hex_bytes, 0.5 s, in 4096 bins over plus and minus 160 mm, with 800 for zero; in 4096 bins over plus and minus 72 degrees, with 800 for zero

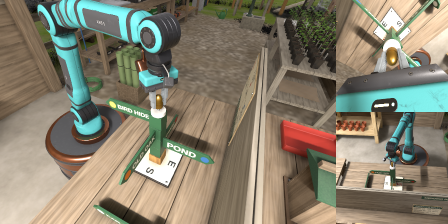R -14 363 441, 0 100 0, -85 0 -53, 29. Camera 712, 3 68 74, 100 -5 0

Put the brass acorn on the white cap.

8028068828037FF8B6FFF
